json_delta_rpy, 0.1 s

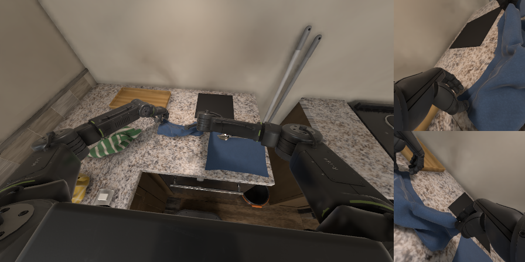R 571 35 987, 14 2 -99, 98 15 15, 0, tips 14 43 100, 17 51 106, 4 46 104, -10 43 102, -23 44 92. L 612 251 946, 2 0 -100, -90 44 -2, 24, tips 13 -21 104, 18 -58 105, 3 -59 105, -11 -59 102, -23 -61 92. Base. Head 6 54. Camera 127 9 1542, 58 6 -81, 10 -100 0

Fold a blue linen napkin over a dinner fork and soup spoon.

{"left": {"position": {"x": -0.3, "y": -0.1, "z": -3.1}, "grip": 0.32}}
